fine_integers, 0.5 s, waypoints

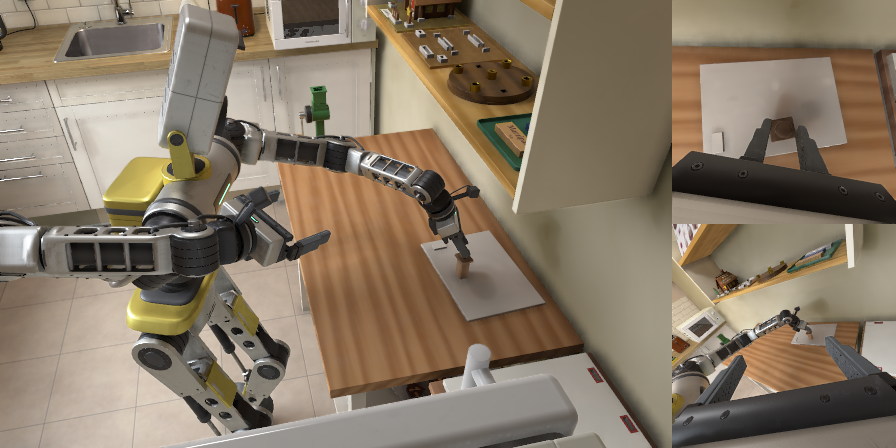R 323 -225 1292, 50 81 -30, 80 -56 -20, 110. L 651 166 927, 49 3 -87, 7 -100 0, 34. Base. Camera 500 -946 1854, -12 78 -62, 99 14 -2
32326,-22523,129194,-19242,-8203,-12566,11000,65060,16580,92708,-30171,-1045,-8002,3439,0,0,0

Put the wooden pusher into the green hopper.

32323,-22526,129195,-19241,-8204,-12567,11000,65626,16668,90844,-30153,-1129,-8004,3139,0,3,3
